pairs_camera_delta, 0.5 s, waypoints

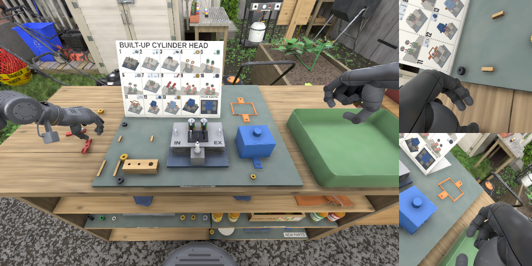R 327 -47 388, 1 68 73, -26 -71 66, 16, tips 18 25 106, 17 68 108, 6 43 74, -10 40 66, -22 39 59. L -393 3 596, -21 55 81, -69 51 -52, 25, tips 15 -27 124, 23 -67 125, 6 -67 125, -10 -40 66, -21 -39 60. Base. Head 0 45. Camera 497, 0 -68 -73

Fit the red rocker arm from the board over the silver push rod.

R: position x=+0 y=+0 z=+0 thumb thumb_x=+0 thumb_y=+0 thumb_z=+0 index index_x=+0 index_y=+0 index_z=+0 middle middle_x=+0 middle_y=+0 middle_z=+0 ring ring_x=+0 ring_y=+0 ring_z=+0 little little_x=+0 little_y=+0 little_z=-1 | L: position x=-1 y=-3 z=-4 rotation rx=-9.7 ry=+23.0 rz=+12.3 grip=+2 thumb thumb_x=+0 thumb_y=+1 thumb_z=+0 index index_x=+0 index_y=-1 index_z=+0 middle middle_x=+0 middle_y=-1 middle_z=+0 ring ring_x=+0 ring_y=+0 ring_z=+0 little little_x=+0 little_y=+0 little_z=+0 | base forward=+0 left=+0 turn_left=+0.0
